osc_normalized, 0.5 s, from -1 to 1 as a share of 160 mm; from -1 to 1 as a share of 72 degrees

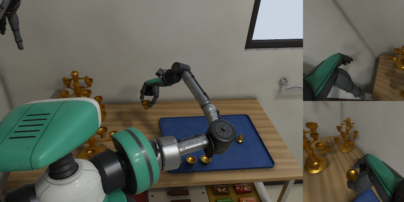R 404 -463 210, -8 40 -91, 98 19 -1, 22, tips 15 22 124, 15 72 125, 6 45 63, -10 42 56, -22 41 51. L 478 -4 587, 11 3 -99, -95 -28 -12, 96, tips 15 12 123, 21 -106 124, 4 -106 125, -13 -107 122, -28 -104 102. Base. Camera -484 89 967, 68 -44 -58, -54 -84 1

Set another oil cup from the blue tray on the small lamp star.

[0.610, 0.360, 0.239, -0.003, 0.004, -0.022, 0.85, 0.000, 0.000, 0.000, 0.000, 0.000, 0.000, 0.000, 0.000, 0.000, 0.000, 0.000, 0.000, 0.000, 0.000, 0.000, 0.000, 0.000, 0.000, 0.000, 0.000, 0.000, -1.00, 0.000, 0.000, 0.000, 0.000, 0.000, 0.000, 0.000, 0.000, 0.000, 0.000, 0.000, 0.000, 0.000, 0.000, 0.000, 0.000, 0.000, 0.000]
